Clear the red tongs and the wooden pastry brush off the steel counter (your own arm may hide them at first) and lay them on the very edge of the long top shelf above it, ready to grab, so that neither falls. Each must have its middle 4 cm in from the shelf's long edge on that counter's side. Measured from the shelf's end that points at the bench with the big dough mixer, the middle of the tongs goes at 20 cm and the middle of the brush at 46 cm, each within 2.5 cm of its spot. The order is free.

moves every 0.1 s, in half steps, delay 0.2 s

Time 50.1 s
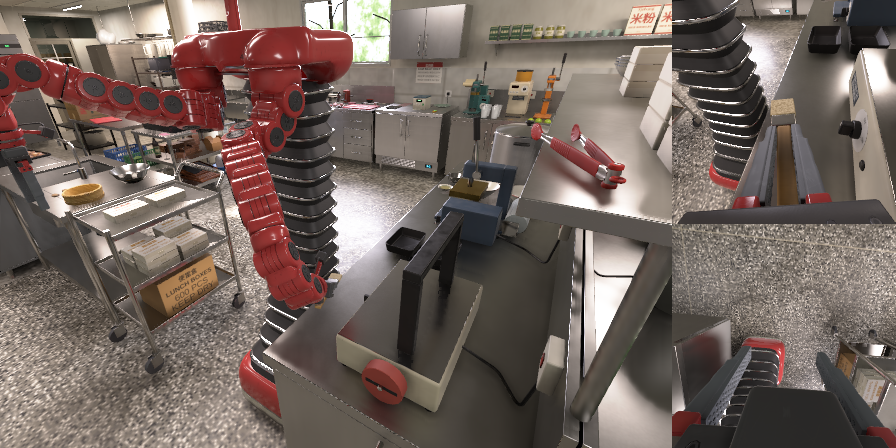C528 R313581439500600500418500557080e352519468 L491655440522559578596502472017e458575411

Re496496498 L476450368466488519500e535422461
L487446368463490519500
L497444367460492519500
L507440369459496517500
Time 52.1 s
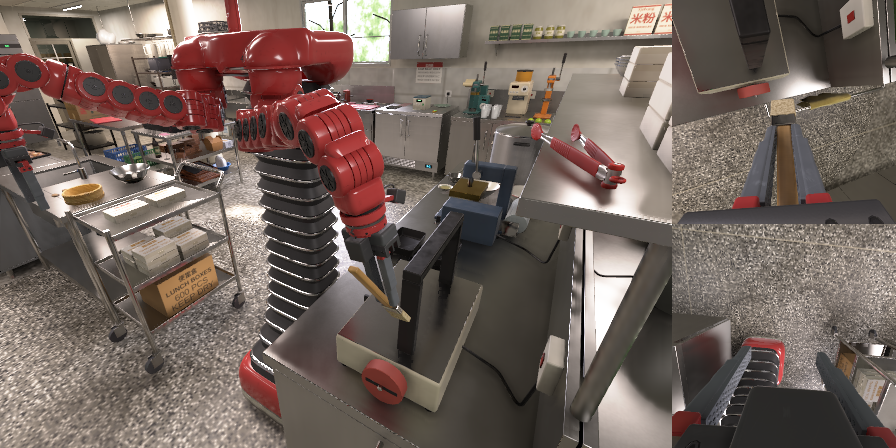C528 R313581439500600500418500557080e352519468 L523594358528596493567475430017e477530405

Re494498497 L610434566515530478500e536510518
Re496498498 L610450583520526478500e539512518
L608460593523520481500
L604464600523516484500
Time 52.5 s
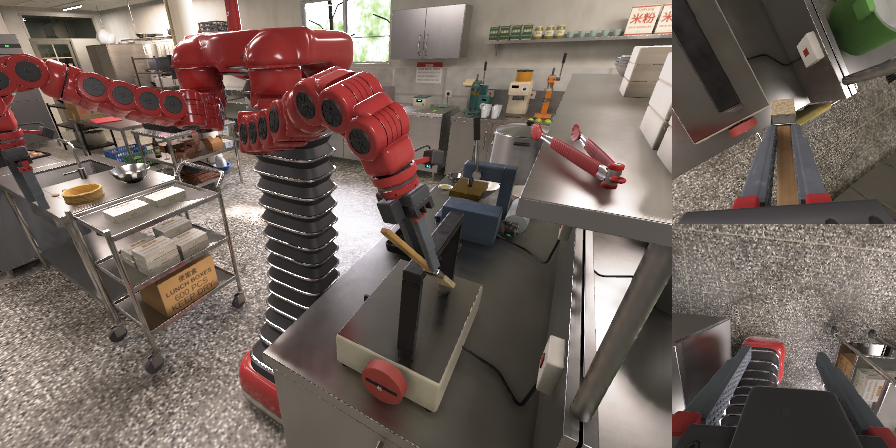C528 R313581439500600500418500557080e352519468 L541582367539592493548473417017e483530409

L599466604524514485500
L595466611526510486500
L589464614527508488500
L585458615526506489500
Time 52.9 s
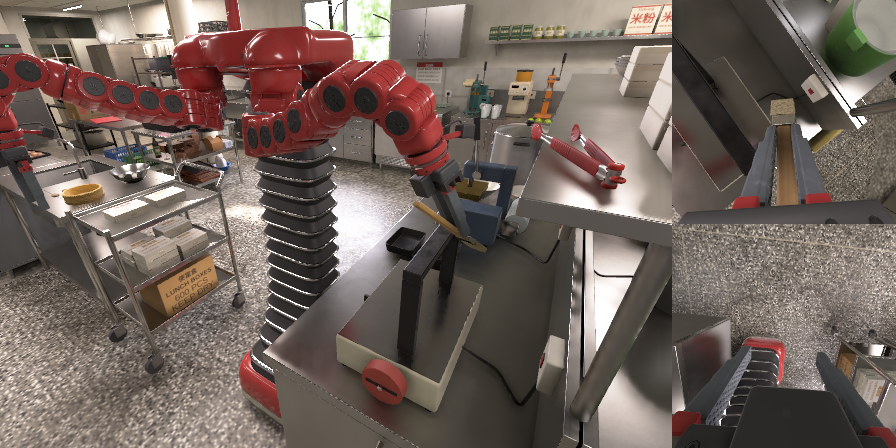C528 R313581439500600500418500557080e352519468 L559576384547588502538481409017e491531414

L581454619526504489500
L574450620524502488500
L567444622524500488500
L562438620523498486500
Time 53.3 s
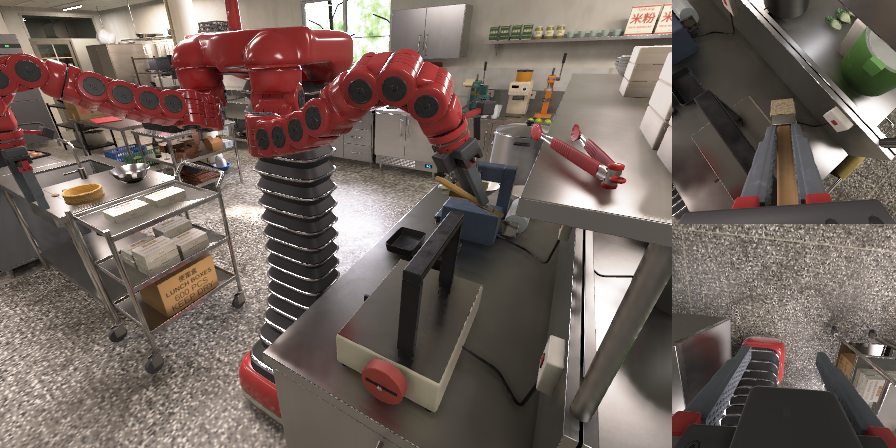C528 R313581439500600500418500557080e352519468 L574569404553584513534493406017e498530419

L560430620522496485500
L557420614520494483500
L556412607517494481500
L560400595515498475500
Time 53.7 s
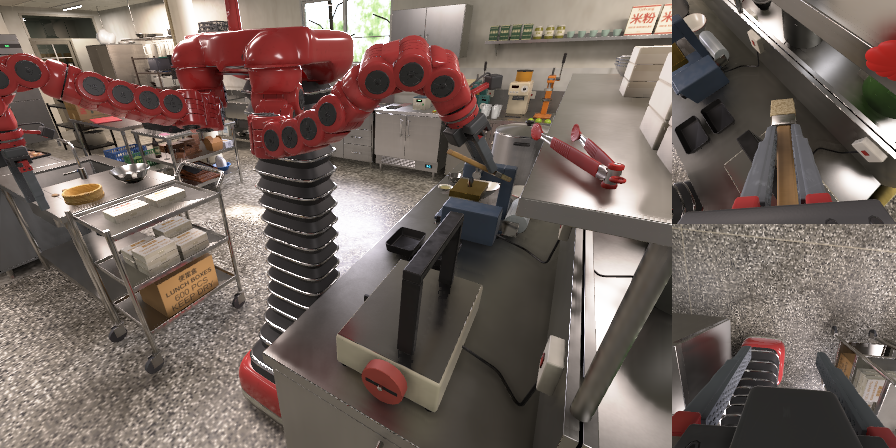C528 R313581439500600500418500557080e352519468 L584558424559577524535502406017e504529424

L563392581513502468500
Re499500499 L575386558511508462500e526492522
Re499500499 L587386536508514459500e538502522
Re499502499 L606404509505522459500e550506527
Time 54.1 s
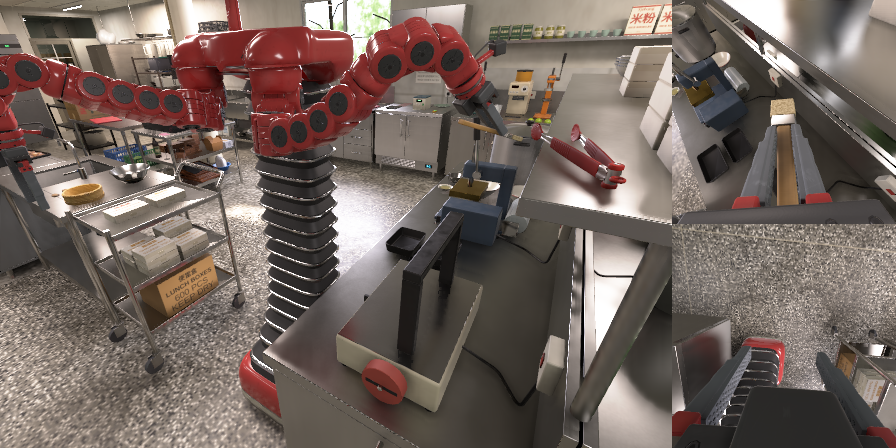C528 R313581439500600500418500557080e352519468 L595540438571564530535504407017e508525428

Re500500500 L622428486504530463500e562508530
Re500500500 L627460465502532473500e570512530
Re500498500 L620488455499530482500e574510529
Re500498500 L600508454496524490500e566512520
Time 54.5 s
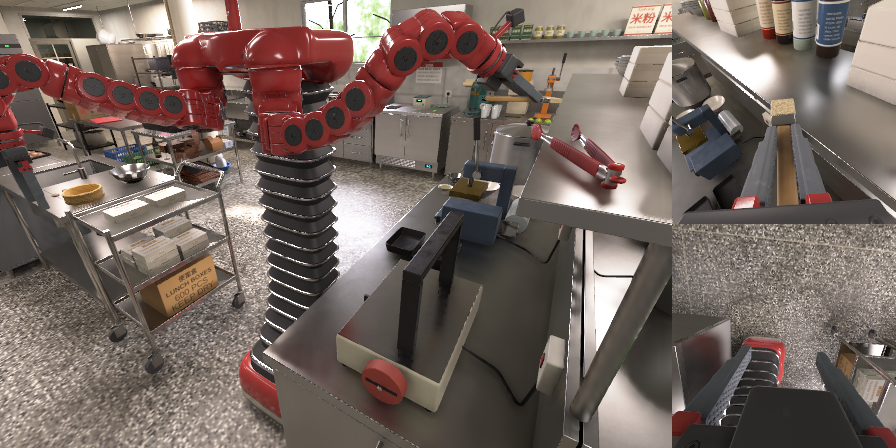C528 R313581439500600500418500557080e352519468 L615527437585548521523502403017e519524432

Re500498500 L576520458e555512511
L546518473497508497500e534514504
hold
L504500496
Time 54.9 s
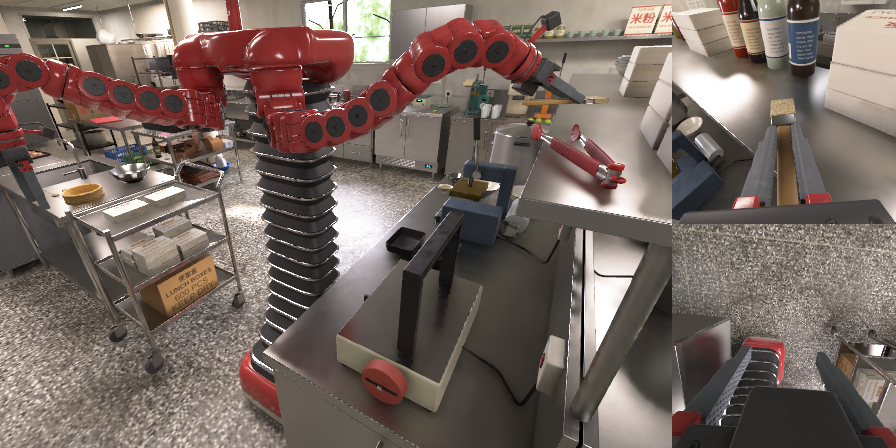C528 R313581439500600500418500557080e352519468 L630530430589544513514501401017e529525435

hold
hold
hold
hold
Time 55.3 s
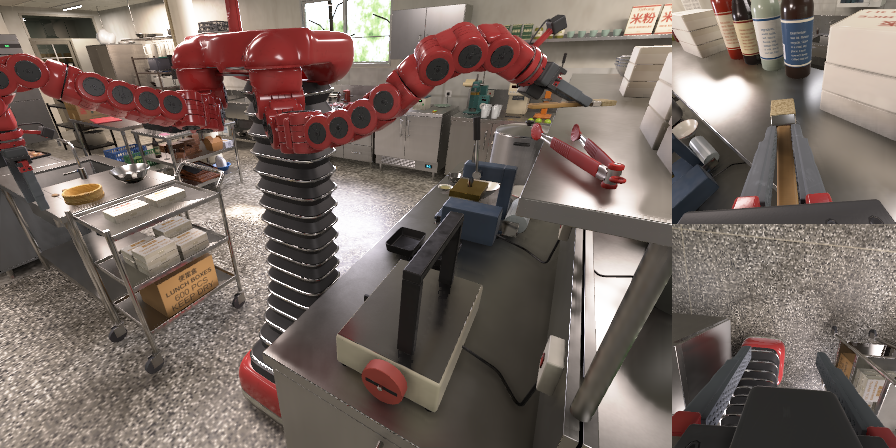C528 R313581439500600500418500557080e352519468 L630530429589544511513500401017e529526435

L503512500
L506526497
L509534497
L509536497
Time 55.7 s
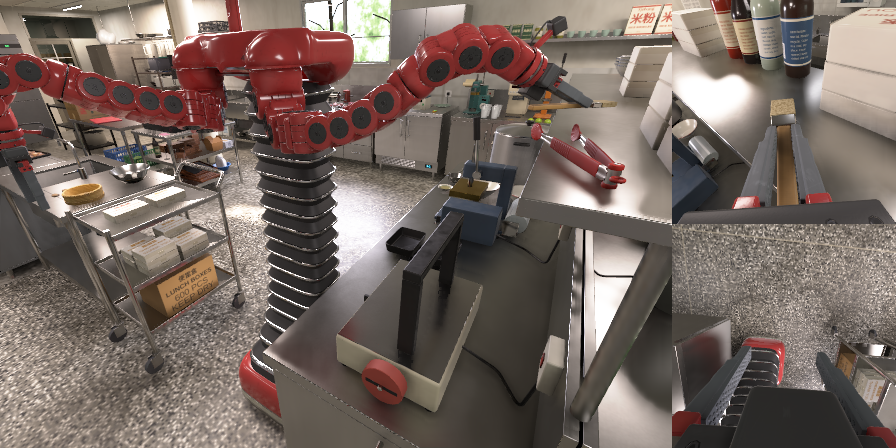C528 R313581439500600500418500557080e352519468 L631532429589544511513500401017e530527435

L509532497
L507526499
L506518500
L501512501
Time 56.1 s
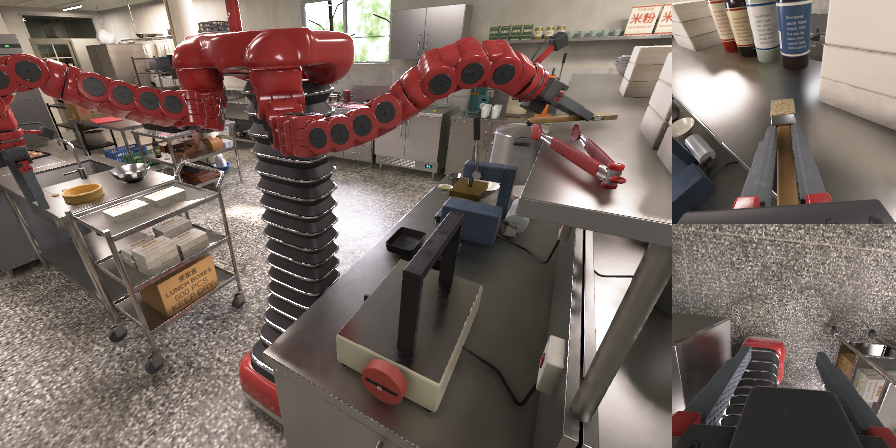C528 R313581439500600500418500557080e352519468 L633538427589544511513500401017e530531435

L500506503
L500502503
hold
hold
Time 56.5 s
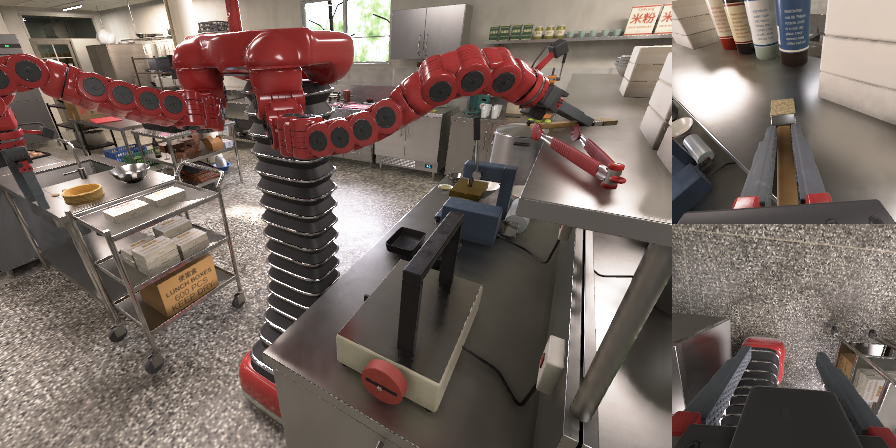C528 R313581439500600500418500557080e352519468 L633540427589543511513500401017e531533435

hold
L500502503499500501525
hold
hold
hold
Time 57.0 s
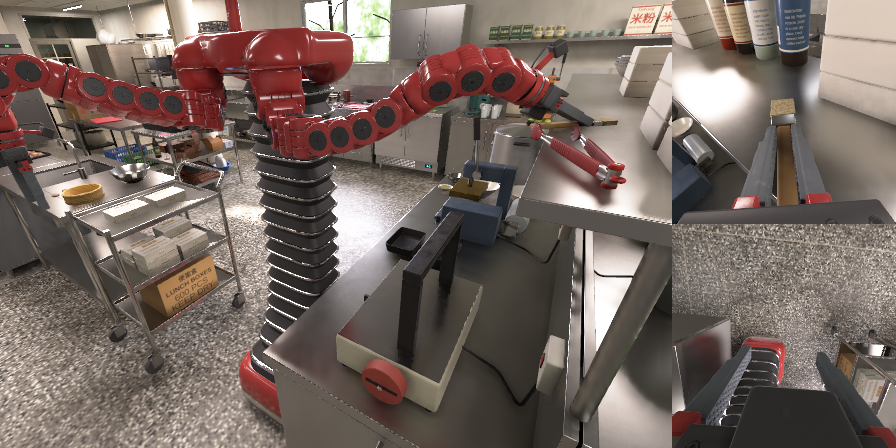C528 R313581439500600500418500557080e352519468 L633539426590543510512499401029e530533434

hold
L501502518500498503500
L498498518
L497492517
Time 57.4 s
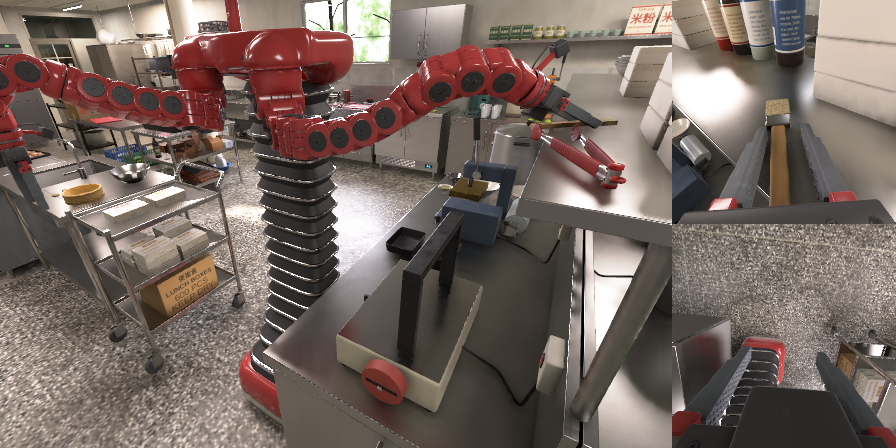C528 R313582439500600500418500557080e352519468 L633539425590543510512500401041e530533434

L493480515
L487466515
L473464523
L454470536
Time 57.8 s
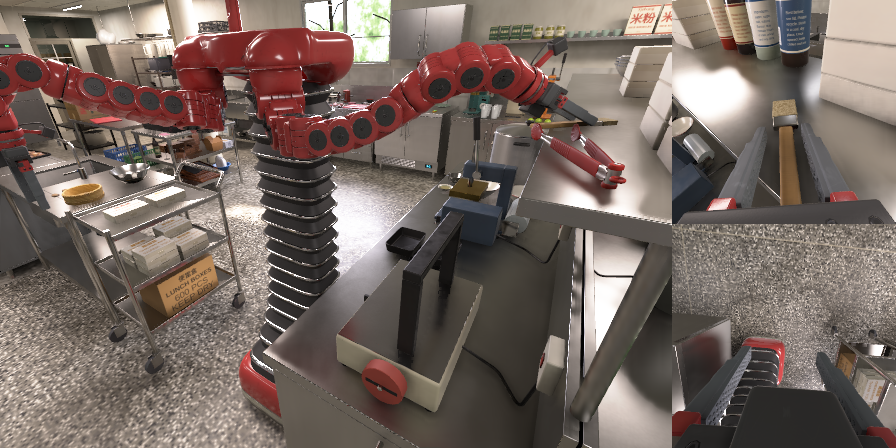C528 R313581439500600500418500557080e352519468 L632537428589544511512500401042e530532435

L441478545
L438484548
L441488548e491538537
L444492545
